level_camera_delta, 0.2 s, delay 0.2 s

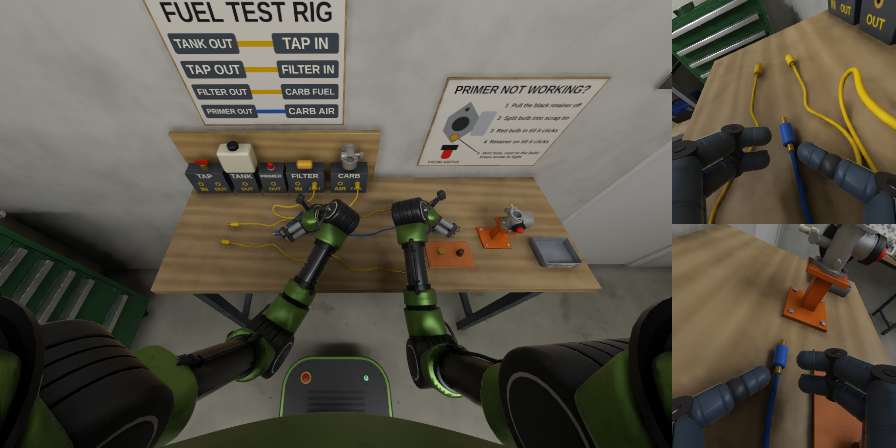R 365 668 441, 85 53 -3, 21 -39 -90, 22, tips 0 -20 129, 12 19 130, -12 19 130. L -163 668 426, -85 53 -4, 21 39 90, 22, tips 0 20 129, 12 -19 130, -12 -19 130. Base. Head 0 56. Camera 1558, 0 83 56, 100 0 0

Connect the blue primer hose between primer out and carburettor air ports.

R514519502500500499501t500500500i500500500m500500500 L488518501500494500501t500499500i500500500m500500500 B500500500
